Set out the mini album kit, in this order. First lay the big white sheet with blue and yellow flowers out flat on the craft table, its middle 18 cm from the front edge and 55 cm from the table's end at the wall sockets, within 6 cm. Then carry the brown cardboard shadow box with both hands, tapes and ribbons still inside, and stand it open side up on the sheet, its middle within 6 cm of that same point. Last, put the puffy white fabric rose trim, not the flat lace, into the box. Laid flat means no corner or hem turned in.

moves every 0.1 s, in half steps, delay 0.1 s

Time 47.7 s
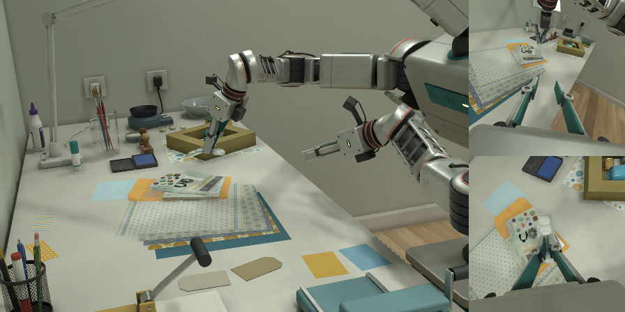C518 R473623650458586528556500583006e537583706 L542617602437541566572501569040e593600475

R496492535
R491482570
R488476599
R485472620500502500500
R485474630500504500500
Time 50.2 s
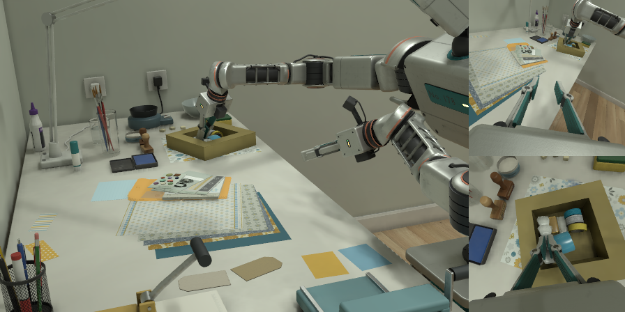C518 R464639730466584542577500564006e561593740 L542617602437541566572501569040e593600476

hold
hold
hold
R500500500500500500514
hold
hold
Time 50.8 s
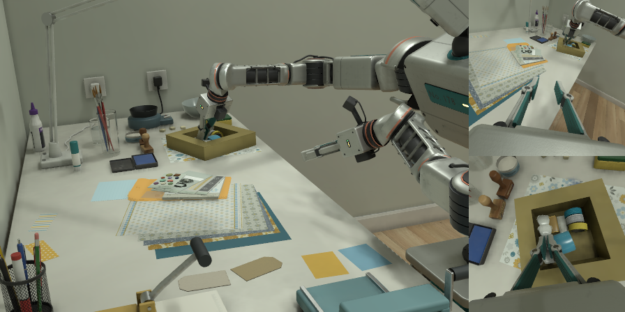C518 R464640730466584541577500564020e561593740 L542617602437541566572501569040e593600475

hold
R500494500
R500486500
R500470500
R500452500
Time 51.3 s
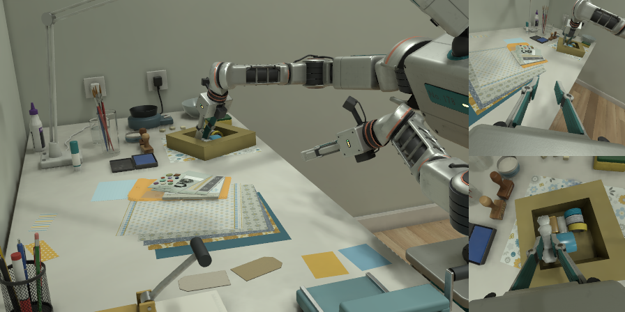C518 R464638730466584541577500564020e561593740 L542617602437541566572501569040e593600475

R503436495500500500505
R508426489
R517420477500500500521
R529414465
R537414455500500500517
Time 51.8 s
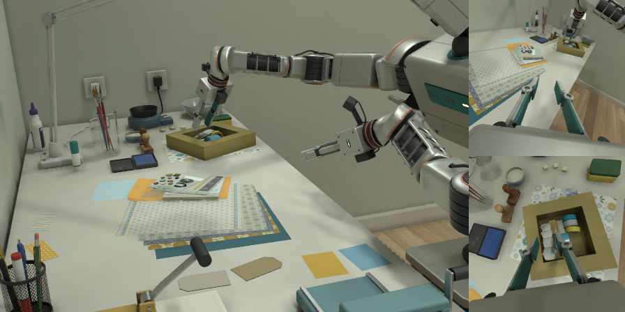C518 R465625728466584541577500564041e560590740 L542617602437540566572501569040e593600475

R541414451
R537426455500500498506
R529444465
R519464477
hold
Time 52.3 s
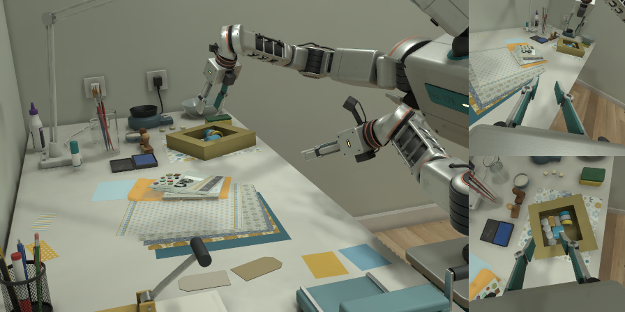C518 R472610720465584541577500564061e559584739 L542617602437540566572501569040e593600476

hold
hold
hold
hold
hold
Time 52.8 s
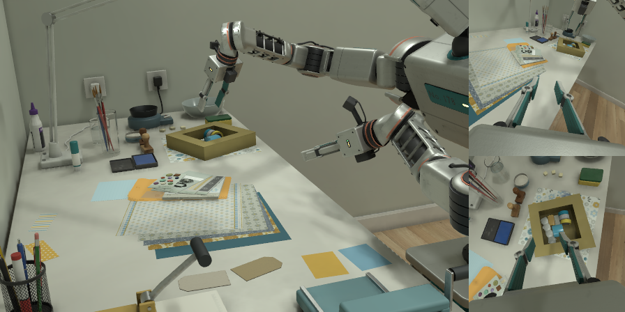C518 R473608719466585541577500564061e559583739 L542617602437541566572501569040e593600475

hold
hold
hold
hold
hold
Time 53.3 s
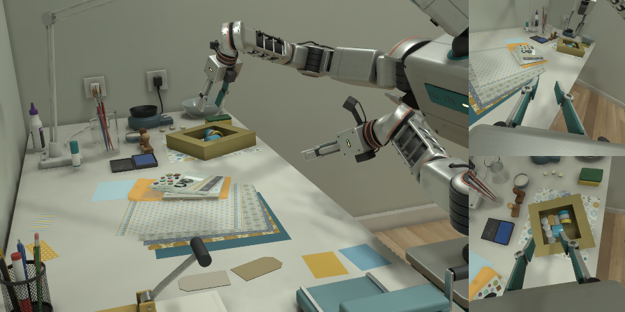C518 R473608719466585541577500564061e559583739 L542617602437541566572501569040e593600475

done
